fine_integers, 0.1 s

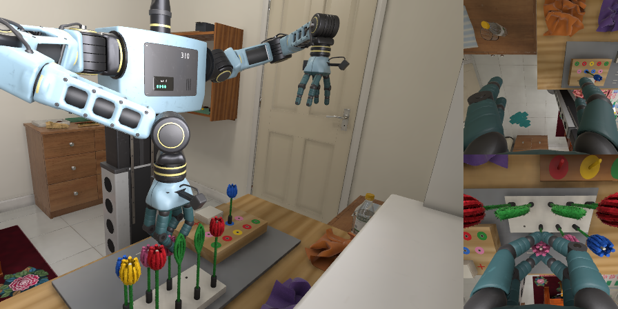R 424 -243 141, 0 0 -100, 1 -100 0, 0, tips 19 -4 130, 19 6 131, -19 6 131, -19 -5 131. L 428 314 405, 0 0 -100, 0 -100 0, 112, tips 19 66 131, 19 -66 131, -19 -66 131, -19 66 131. Base. Camera 825 -554 465, -61 74 -27, 76 65 7
42428,-24323,14117,-31381,-86,-38,0,1889,-401,13047,1857,648,13076,-1857,554,13117,-1857,-501,13098,42782,31441,40500,-31414,-8,35,11170,1857,6610,13104,1857,-6607,13105,-1857,-6607,13104,-1857,6614,13101,0,0,0

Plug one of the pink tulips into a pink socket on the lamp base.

42420,-24332,15578,-31378,-88,-37,0,1898,1051,12324,1857,-1549,11847,-1857,-1736,11786,-1857,1761,11775,42792,31430,40510,-31410,-8,18,11170,1857,6610,13104,1857,-6607,13105,-1857,-6607,13104,-1857,6614,13101,2,4,0
